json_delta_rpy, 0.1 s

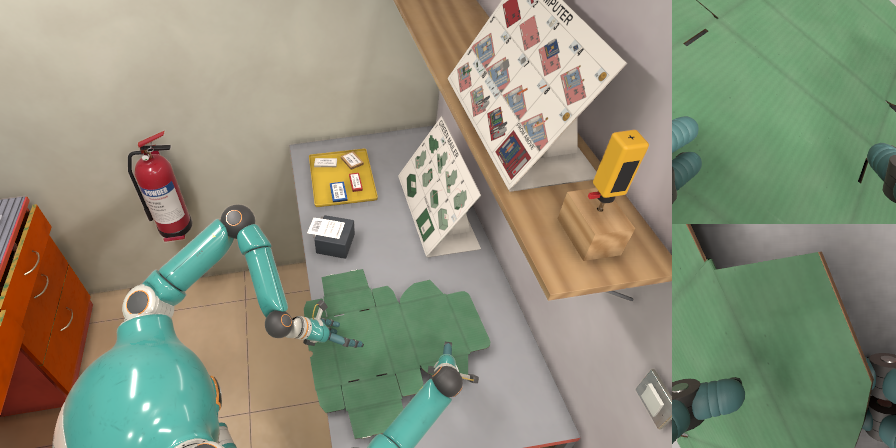R 768 -184 27, 40 48 -79, -51 -60 -62, 40, tips 0 -29 129, 12 28 131, -12 28 131. L 552 2 87, 74 -12 -66, 20 -90 39, 100, tips 0 59 146, 12 -58 147, -12 -58 147. Base. Camera 224 -725 1404, 28 62 -73, 89 -46 -5

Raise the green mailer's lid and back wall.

{"left": {"position": {"x": 9.5, "y": -6.2, "z": -0.5}, "rotation": {"roll": 5.0, "pitch": -2.1, "yaw": -3.7}, "grip": 0.80}}
